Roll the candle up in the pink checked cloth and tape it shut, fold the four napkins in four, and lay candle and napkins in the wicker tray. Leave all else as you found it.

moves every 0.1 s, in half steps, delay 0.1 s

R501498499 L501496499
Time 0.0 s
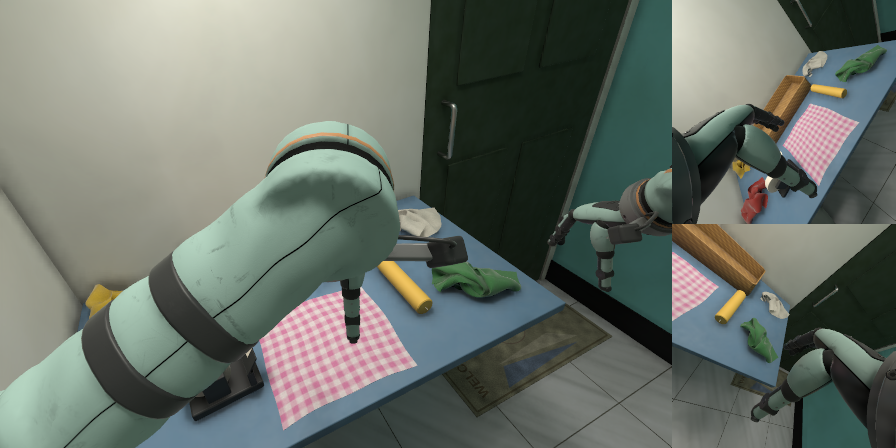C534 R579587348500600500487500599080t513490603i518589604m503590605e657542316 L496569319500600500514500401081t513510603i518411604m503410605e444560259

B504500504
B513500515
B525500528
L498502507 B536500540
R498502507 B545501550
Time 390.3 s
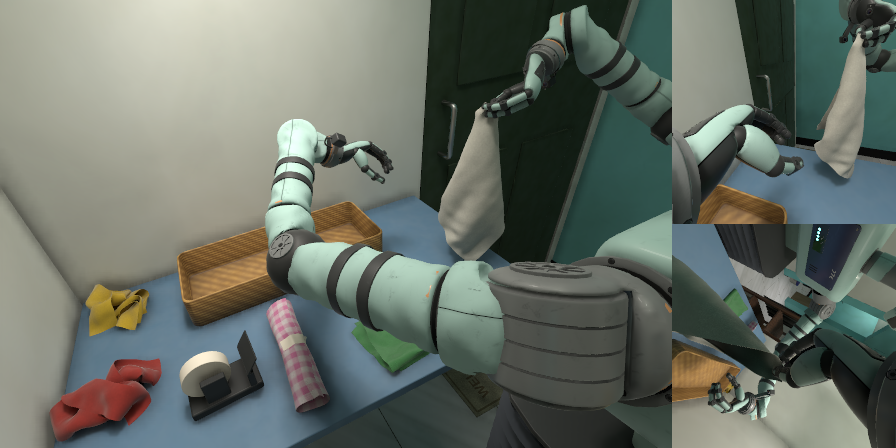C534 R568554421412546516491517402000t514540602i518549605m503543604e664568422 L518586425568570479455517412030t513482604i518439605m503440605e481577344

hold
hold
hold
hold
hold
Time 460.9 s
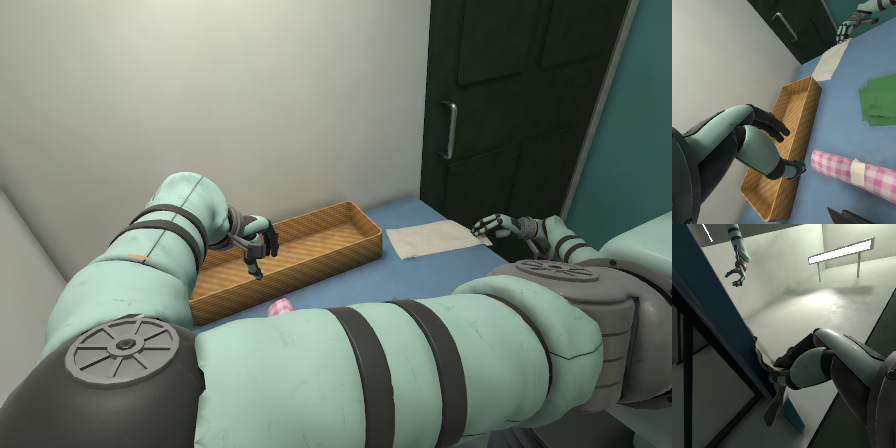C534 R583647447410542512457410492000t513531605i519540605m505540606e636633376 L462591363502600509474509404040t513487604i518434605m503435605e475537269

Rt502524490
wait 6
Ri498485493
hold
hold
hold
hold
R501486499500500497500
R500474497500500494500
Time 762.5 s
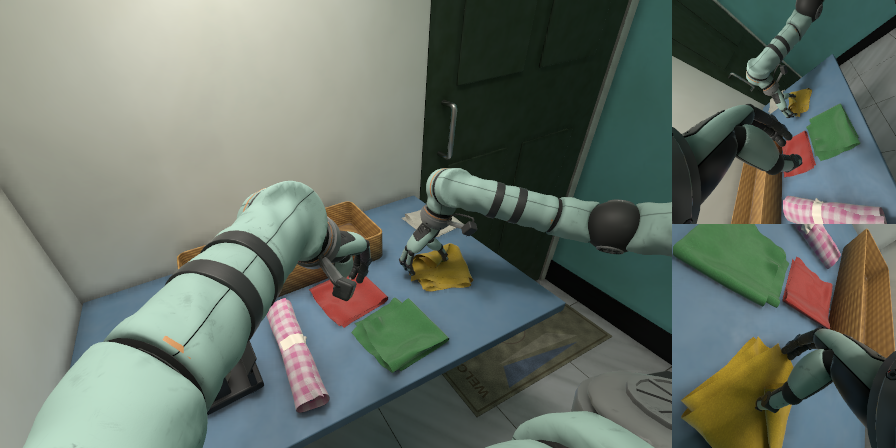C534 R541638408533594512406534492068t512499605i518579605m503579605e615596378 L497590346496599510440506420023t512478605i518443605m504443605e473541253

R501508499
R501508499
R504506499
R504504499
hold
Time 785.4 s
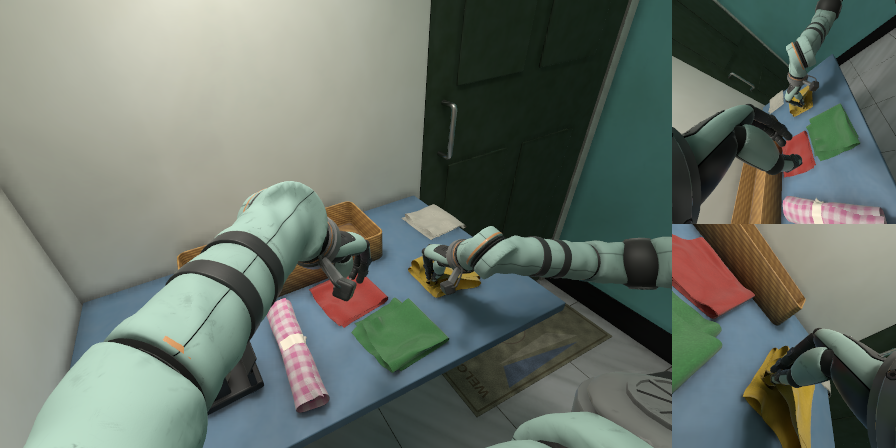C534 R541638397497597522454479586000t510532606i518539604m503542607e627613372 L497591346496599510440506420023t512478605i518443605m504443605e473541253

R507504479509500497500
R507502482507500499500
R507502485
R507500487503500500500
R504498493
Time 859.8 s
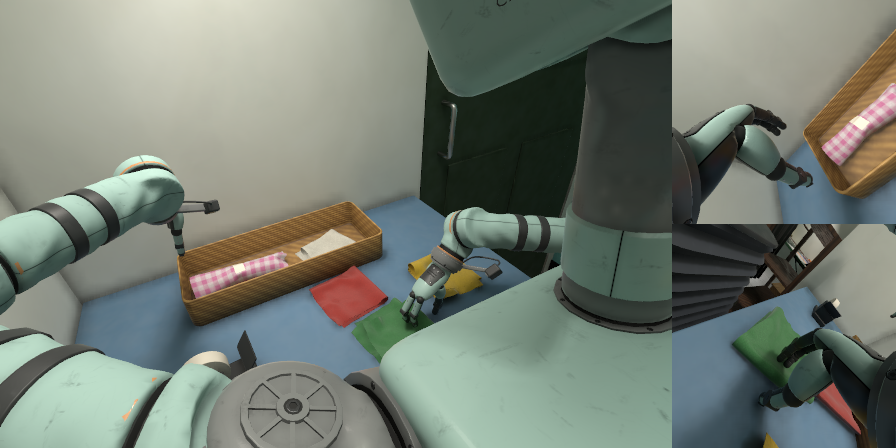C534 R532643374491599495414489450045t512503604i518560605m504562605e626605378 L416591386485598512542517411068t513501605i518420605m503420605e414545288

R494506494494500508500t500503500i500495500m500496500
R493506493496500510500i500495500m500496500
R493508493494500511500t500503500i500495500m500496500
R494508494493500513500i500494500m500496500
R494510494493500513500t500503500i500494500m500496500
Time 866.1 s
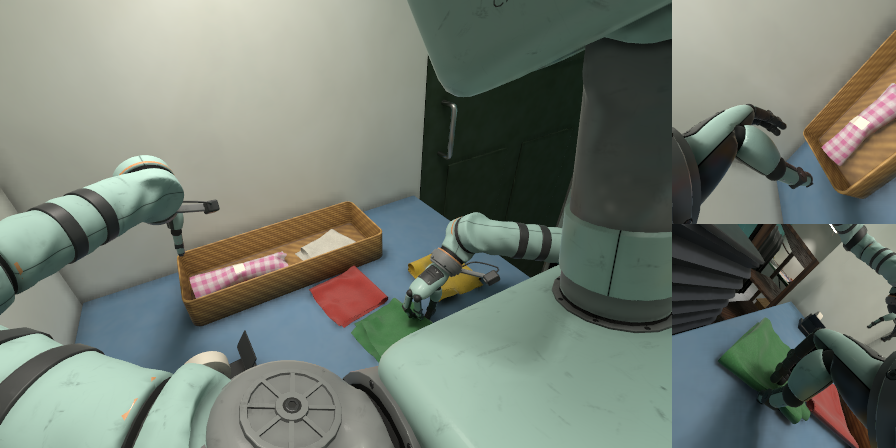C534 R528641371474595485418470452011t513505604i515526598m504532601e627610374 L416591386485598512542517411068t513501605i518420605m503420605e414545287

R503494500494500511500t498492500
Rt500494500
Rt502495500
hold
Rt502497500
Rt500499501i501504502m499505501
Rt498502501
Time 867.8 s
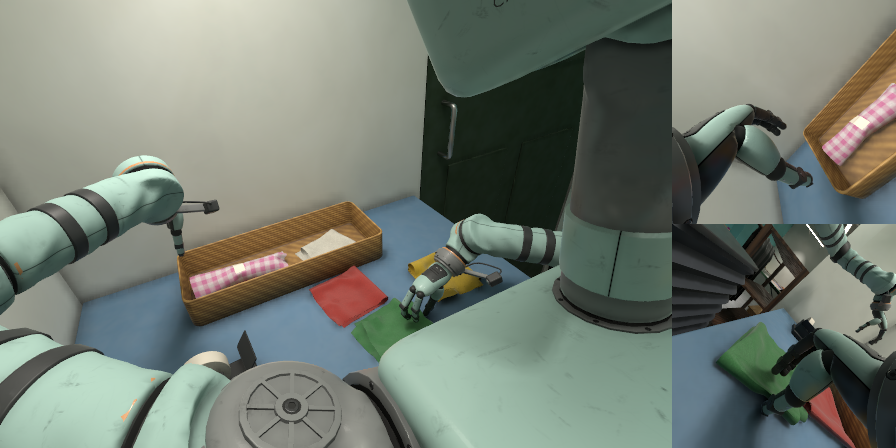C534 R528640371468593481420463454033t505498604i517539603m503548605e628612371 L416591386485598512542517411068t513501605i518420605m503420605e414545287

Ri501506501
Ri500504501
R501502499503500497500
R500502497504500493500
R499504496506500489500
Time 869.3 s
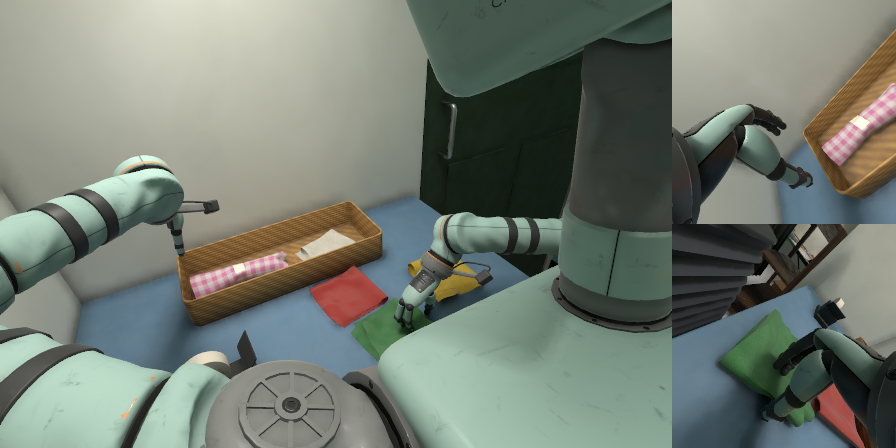C534 R527643370494600497414493450041t503494602i518548605m503548605e621605380 L416591386485598512542517411068t513501605i518420605m503420605e414545287

R501498499499500501500
R501498499497500503500
R501498499497500506500
hold
R501498499499500501500
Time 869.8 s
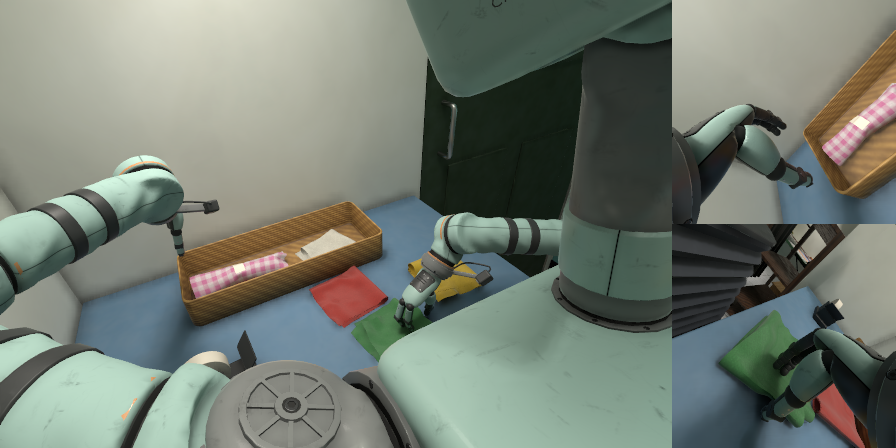C534 R527643370492600495414490450041t503494602i518548605m503548605e621606379 L416591386485598512542517411068t513501605i518420605m503420605e414545287

hold
hold
Rt507513502
Rt510518503
Rt511517503
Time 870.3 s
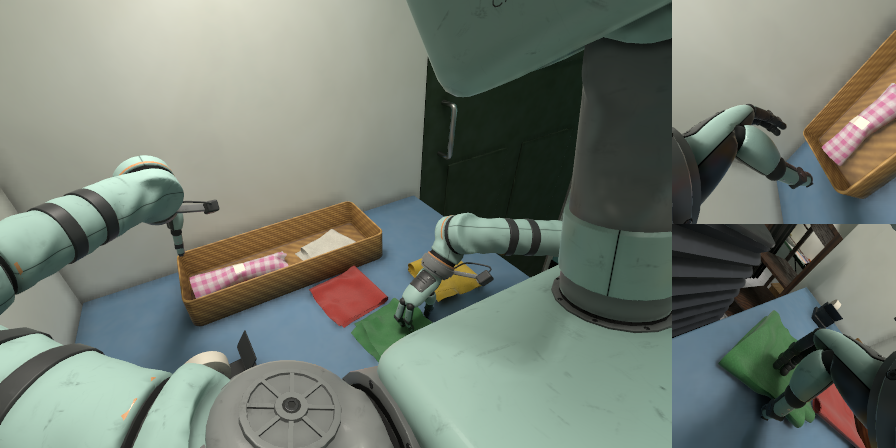C534 R527643370491599495414490451037t505498603i518548605m503548605e621606379 L416591386485598512542517411068t513501605i518420605m503420605e414545287

Rt510517501
R503500497t509518499
Rt507520497
Rt504519495
Rt499504498
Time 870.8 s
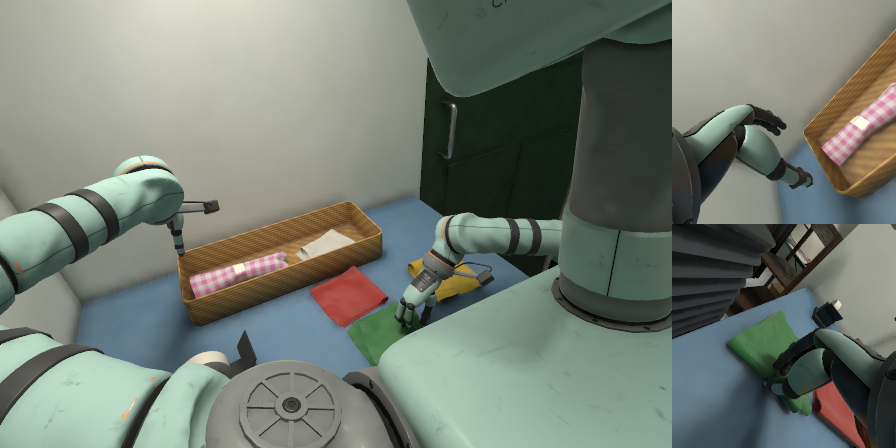C534 R527643370491599495414490450012t518523604i518548605m503548605e622606379 L416591386485598512542517411068t513501605i518420605m503420605e414545287

Rt496493501
Rt496488502
Rt497490502
Rt498494501
hold
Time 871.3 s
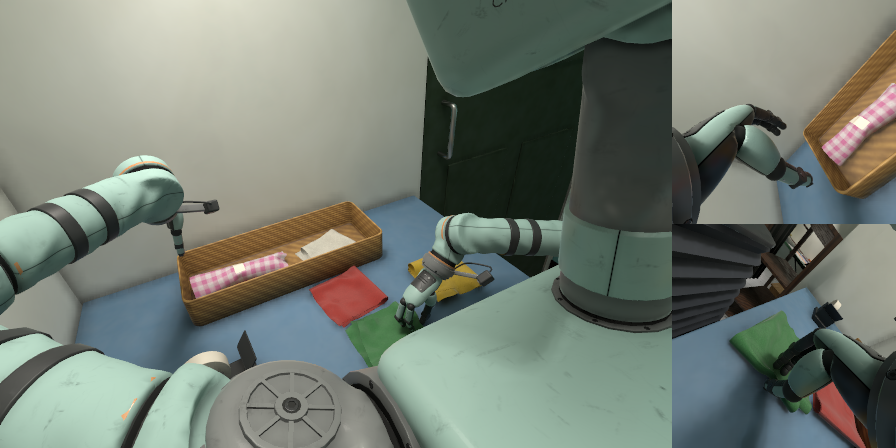C534 R527643370491599495414490450017t515518604i518548605m503548605e622606379 L416591386485598512542517411068t513501605i518420605m503420605e414545287

Rt498505500i500509500m500509500
Rt498501500i500515500m500514500
R500498500500500503500t498499500i500515500m500514500
R501496499499502504500t500496500
R501496499499504504500t500496500
hold
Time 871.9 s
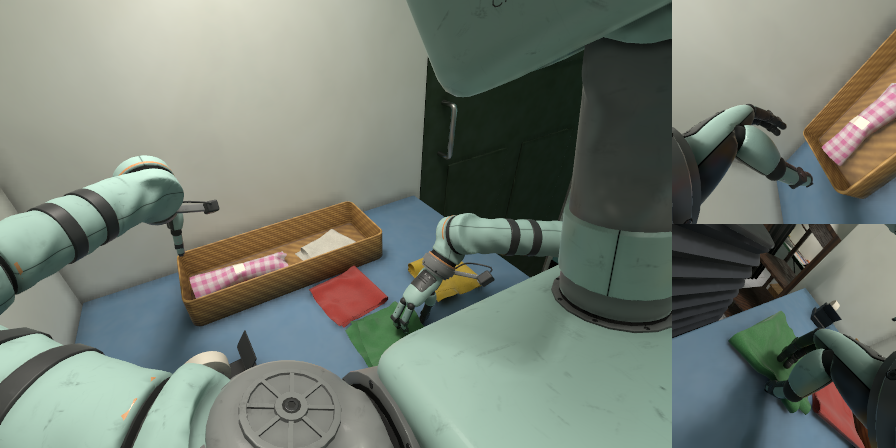C534 R527643370490599494414488451032t512517604i518563605m503562605e622606379 L416591386485598512542517411068t513501605i518420605m503420605e414545287

R501498499497502503500
R500498497497504503500
R501498496499504504500
R503496497499504504500
R501498499499502504500
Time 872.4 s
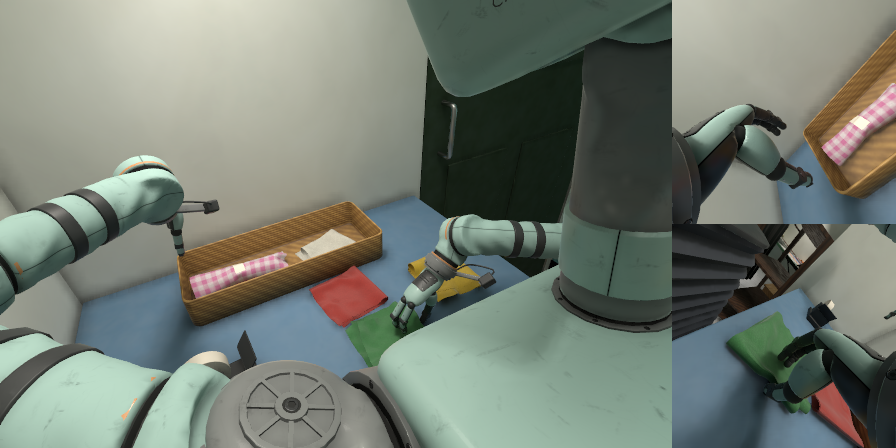C534 R527643370486599493412485454036t512515604i518564605m503563605e624607377 L416591386485598512542517411068t513501605i518420605m503420605e414545287

R501498499499502504500
R501498499499504504500
hold
R500498497
R500498497499500501500
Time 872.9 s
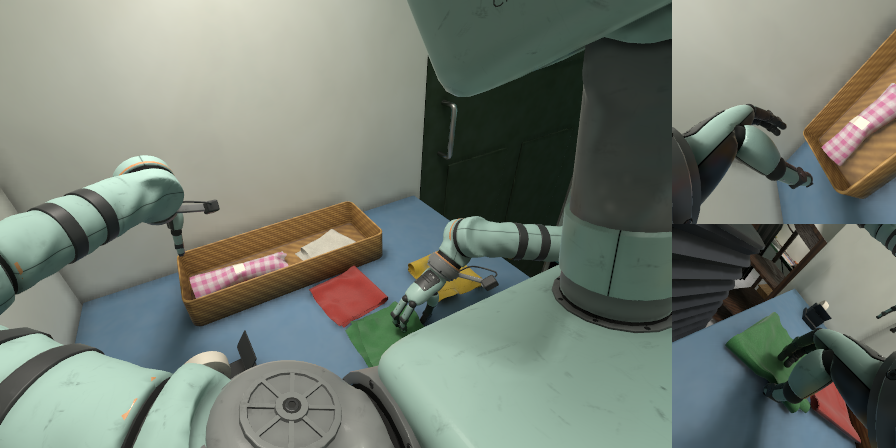C534 R527643370483598492412481457036t512515604i518564605m503563605e625608376 L416591386485598512542517411068t513501605i518420605m503420605e414545287

Rt501501501
hold
hold
R501500499503500497500
R501502499503502494500
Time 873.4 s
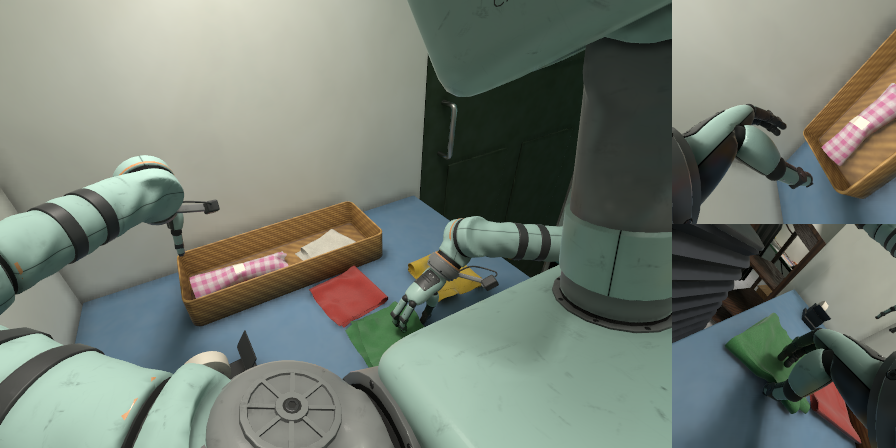C534 R527643370483598492412481457036t513515605i518564605m503563605e625608376 L416591386485598512542517411068t513501605i518420605m503420605e414545287

R499502499504502490500
R499504499504502487500
R500504497507500487500
R500504497507500487500
R499504499504502490500t501498499
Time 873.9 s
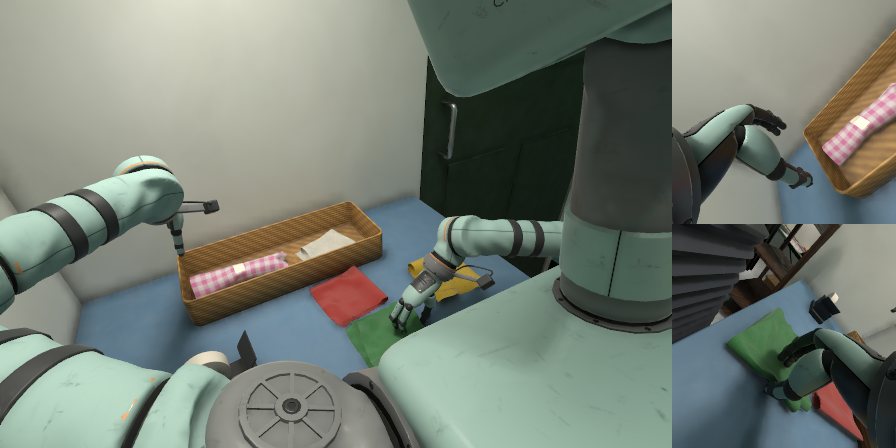C534 R526643370494600497410493457034t513517605i518564605m503563605e622606379 L416591386485598512542517411068t513501605i518420605m503420605e414545287

R501504499503502492500
hold
hold
Rt499500500
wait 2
R501502499503500497500m500500501
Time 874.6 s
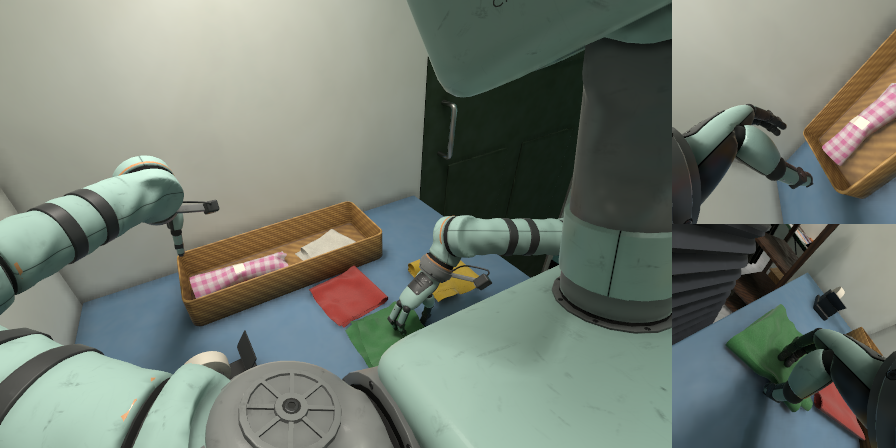C534 R526644370498600499409498458036t513515604i518564605m503563605e620605381 L416591386485598512542517411068t513501605i518420605m503420605e414545287

R501502499503500494500i500499501
R501502499502500493500
R503502500503500494500
R503504500503500494500
Rm501501501
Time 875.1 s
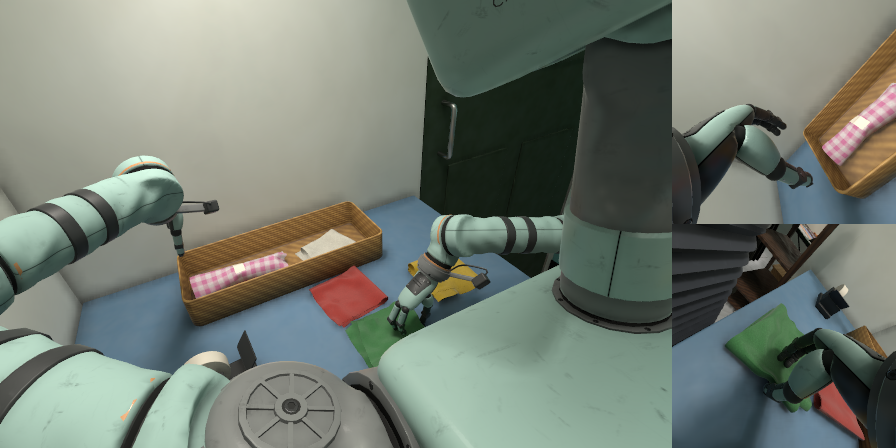C534 R526643370501600501409502458036t512515604i517563606m503563605e618604382 L416591386485598512542517411068t513501605i518420605m503420605e414545287

Ri501500500
Rm501501500
hold
Rm500502500
Rt500502500i500496499m500498500
R501504499500500500500t500504500i500494499m499495500
R500504497500500503500i500494500
R497504497t500504500m500495500
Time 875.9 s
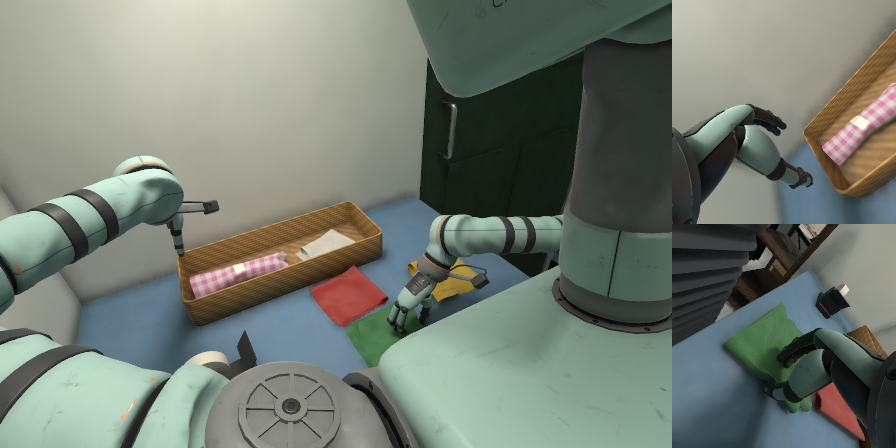C534 R526644370501600501409501458031t513517604i518561605m504560605e618604382 L416591386485598512542517411068t513501605i518420605m503420605e414545287

R497502497i500496500m500496500
R497502497t500503500i500495500m500496500
R497504497t500504500i500495500m500496500
R497502497m500496500
R497502497500500497500t500504500i500495500m500496500
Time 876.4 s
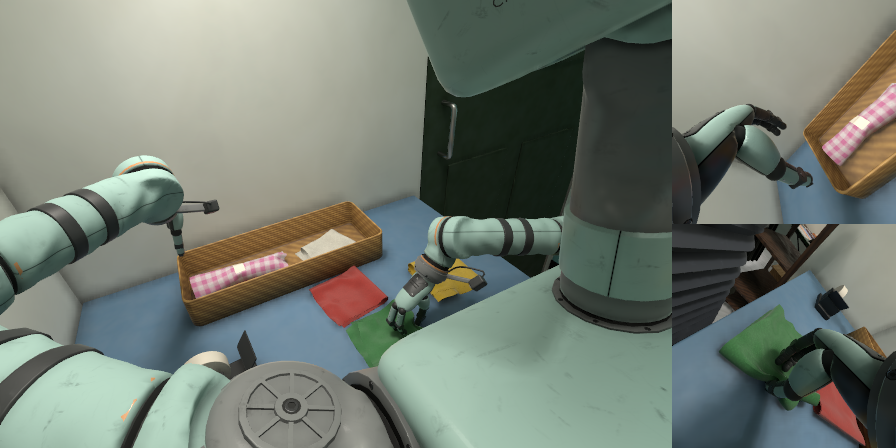C534 R524644369500600501409501458022t512520604i518554605m504554605e617605382 L416591386485598512542517411068t513501605i518420605m503420605e414545287

R496504496t500505500i500495500m500496500
R496504496i500496500m500496500
R497502497501500499500t501505500i500496500m500496500
R499502499503500497500t501505500i500496500m500496500
Rt501505500i500496500m500496500
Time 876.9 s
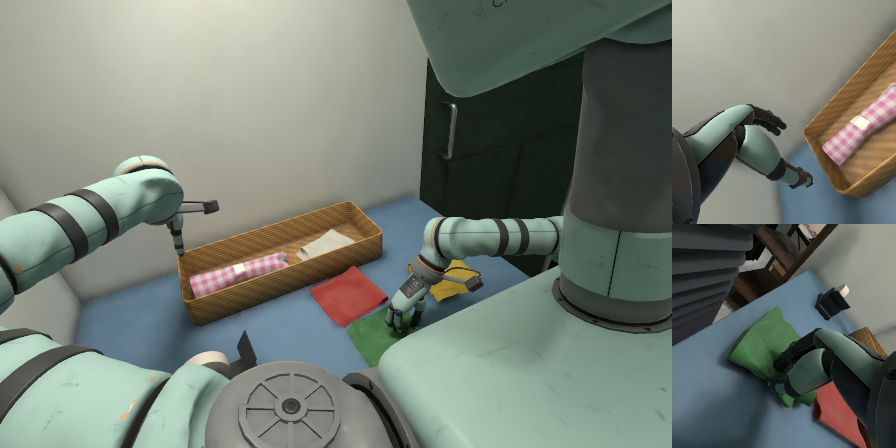C534 R523644368502600501409502458011t512524605i518548605m504548605e615605383 L416591386485598512542517411068t513501605i518420605m503420605e414545287

Rt501506500i500496500m500496500
Rt500506500i500496500m500496500
Rt500506500i500495500m500496501
Rt500507499i500495499m500495500
Rt500508499i500500499m500495500
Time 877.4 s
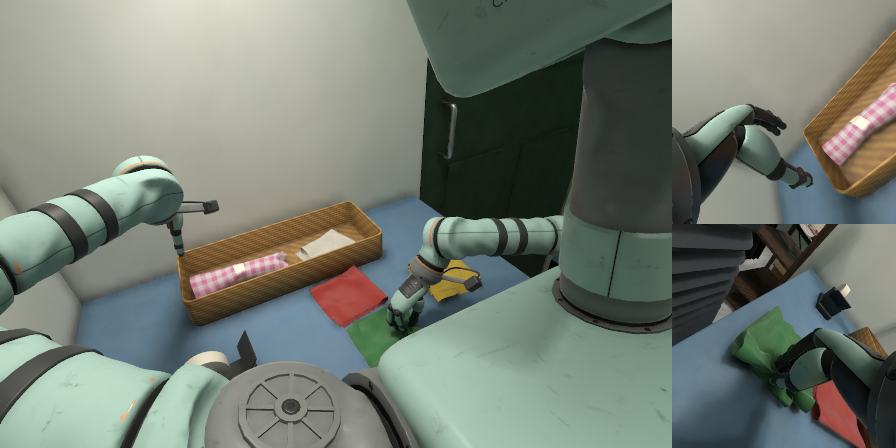C534 R523643368502600501409503458002t513529605i518544606m504543606e614605383 L416591386485598512542517411068t513501605i518420605m503420605e414545287

Rt500509498i499495499m500498499
Rt502519493i498488496m500495497
Rt503528487i498481492m501491495
R501504499t503531485i498480490m501490494
hold
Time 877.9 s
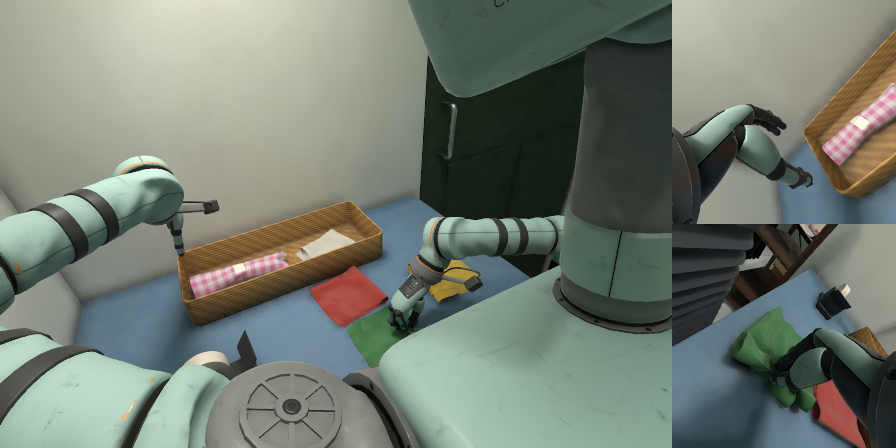C534 R523644368503600501409503458000t513530605i517542606m505542605e614605383 L416591386485598512542517411068t513501605i518420605m503420605e414545288

hold
hold
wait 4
R501500499500500503500
R503496500499500504500e506510492
R503490500498500507500
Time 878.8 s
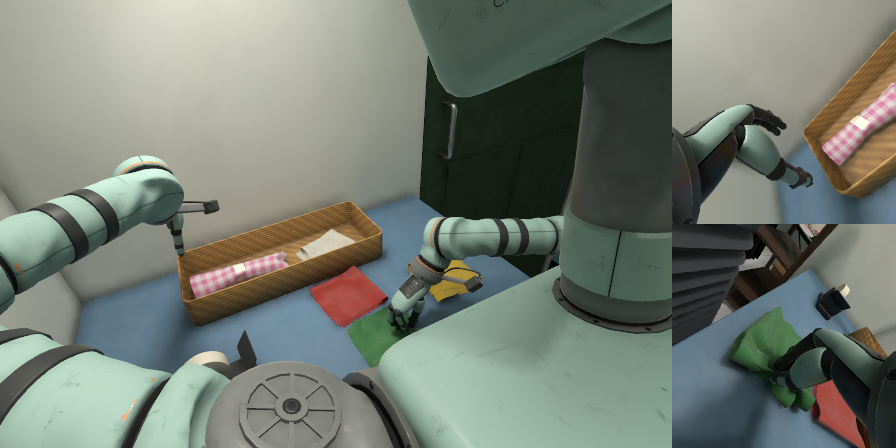C534 R523643368502600501409502458000t513530605i518542605m504542606e614605383 L416591386485598512542517411068t513501605i518420605m503420605e414545288

R503484497498500510500
R503480497500500511500
R504480499500500511500
R503480500498500510500
R501480499500500508500
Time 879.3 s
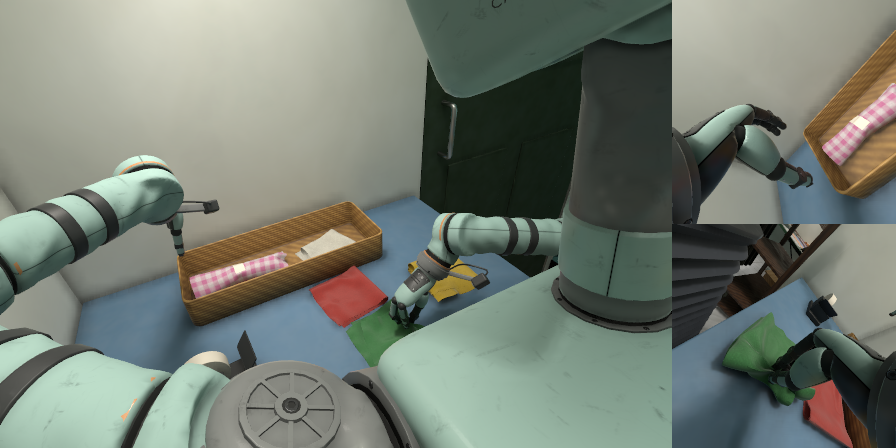C534 R523639368492600500409493458000t513530605i518542605m504542606e618606381 L416591386485598512542517411068t513501605i518420605m503420605e414545287

R500480497501500510500
R500480497500500511500
R500482497498500510500
R499482496500500508500
R499486496501500507500
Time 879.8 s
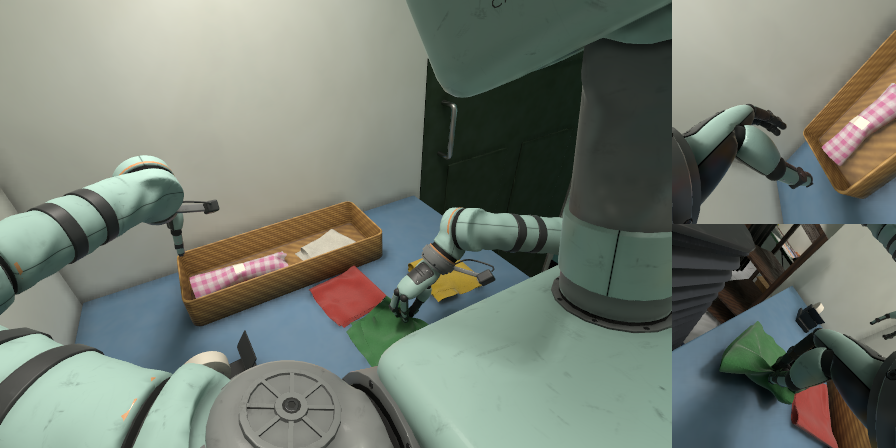C534 R522634368483599500410485458000t513530605i518542605m504542606e621606380 L416591386485598512542517411068t513501605i518420605m503420605e414545287

R500490497
R500494500500500503500
R500496500
hold
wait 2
R501488499500502503500
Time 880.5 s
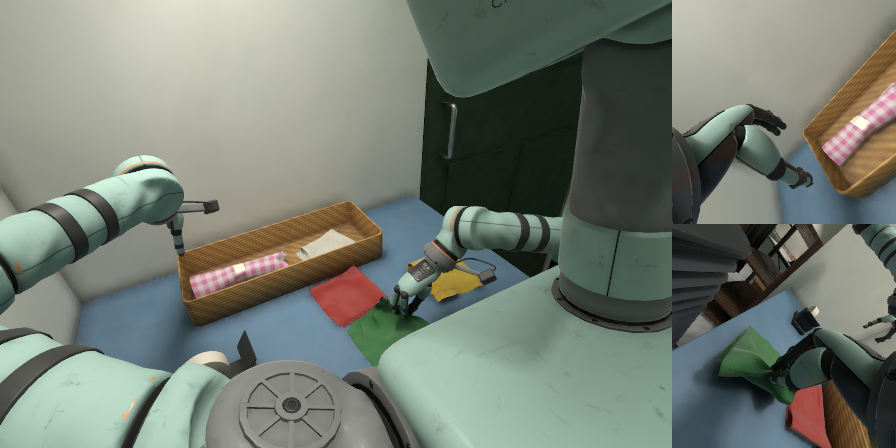C534 R522633368480598500411482458000t513530605i518542605m504542606e622606379 L416591386485598512542517411068t513501605i518420605m503420605e414545287

R500480497501502504500
R500470497501500507500
R499462499500500508500
R497458497500500511500
R497458497500500511500
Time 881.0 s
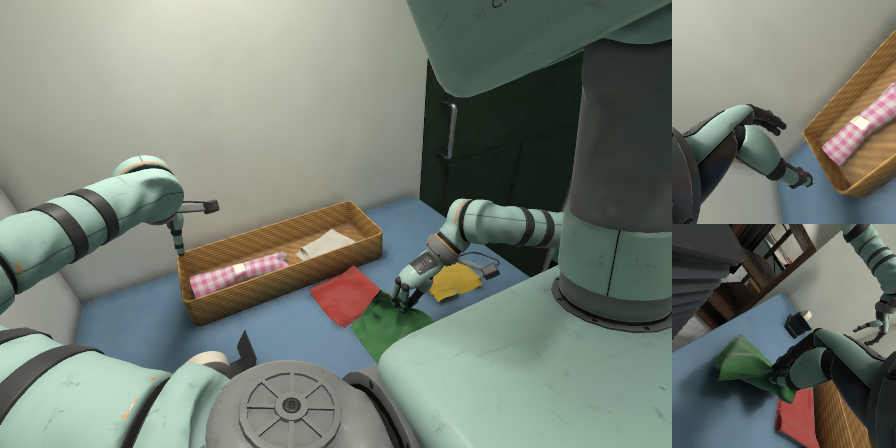C534 R521627368476597501412478459000t513530605i518542605m504542606e623605380 L416591386485598512542517411068t513501605i518420605m503420605e414545287

R496458499500502508500
R494456500500502508500e493494507
R493454501500502508500
R493454504501502507500
R493454504500502506500
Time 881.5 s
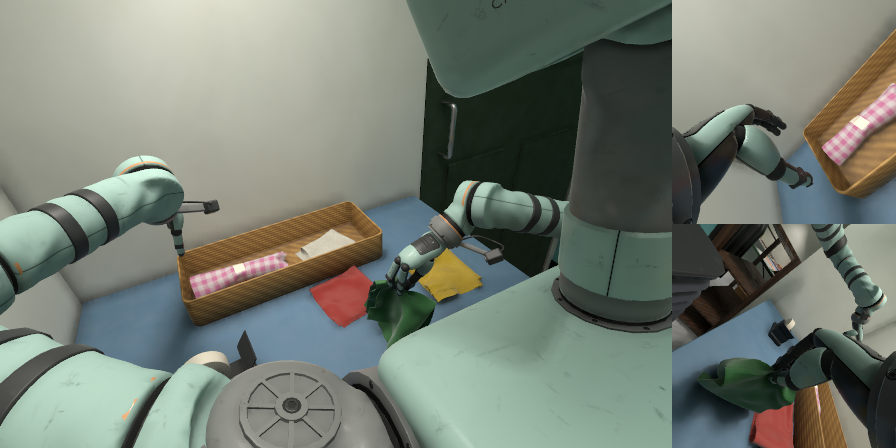C534 R519615368467594501413470460000t513530605i518542605m504542606e622602382 L416591386485598512542517411068t513501605i518420605m503420605e414545287

R490454504500502506500
R490456507501502507500
R489458508501502507500
R487462510500502506500
R487466510500502506500
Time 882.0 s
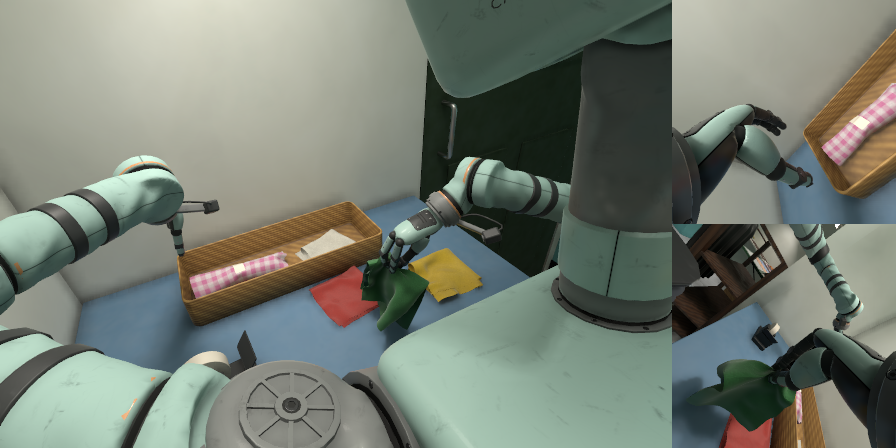C534 R516603370462592503414466462000t513530605i518542605m504543606e619596386 L416591386485598512542517411068t513501605i518420605m503420605e414545287

R487470513500502506500
R486472514501502504500
R483472517501502504500
R478472521501502504500e473498509
R478474524501502504500
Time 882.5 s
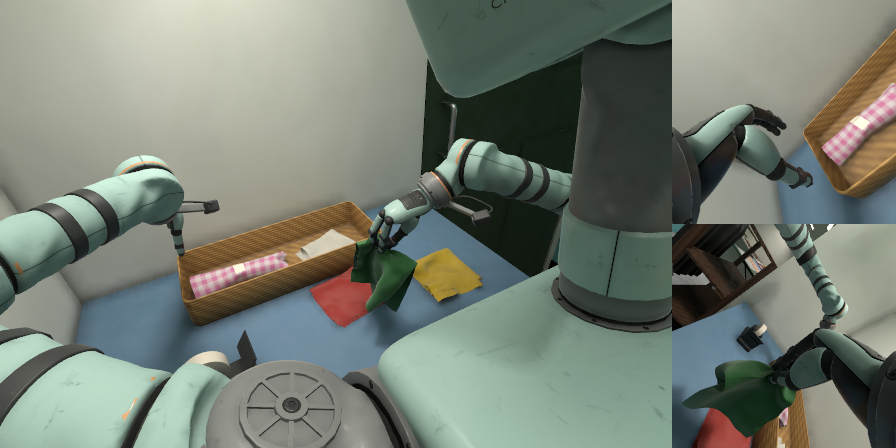C534 R511595374458591504415462463000t513530605i518542605m504543606e615593389 L416591386485598512542517411068t513501605i518420605m503420605e414545287

R477474525501502504500
R477476528504502504500
R475478529
R474478531501502504500
R473480532
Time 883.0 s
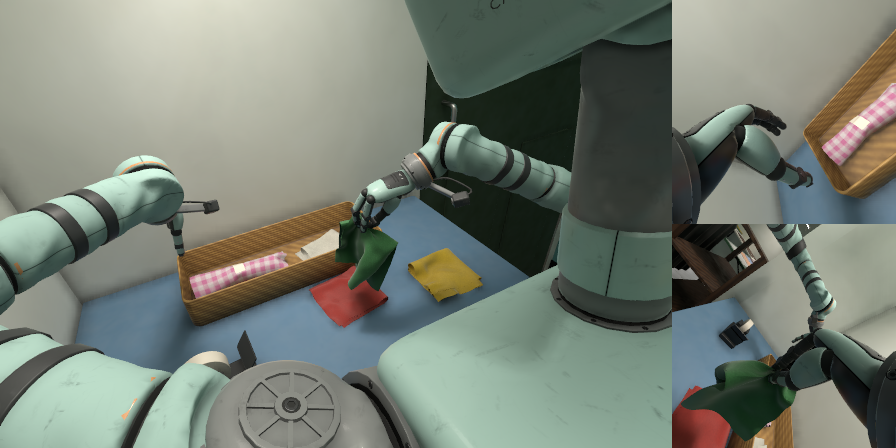C534 R504589382456589506416461463000t513530605i518542605m504543606e608591392 L416591386485598512542517411068t513501605i518420605m503420605e414545287

R473484532501502504500
R474486531501502504500
R475490529501502504500
R475492529503504503500
R477496531503504503500
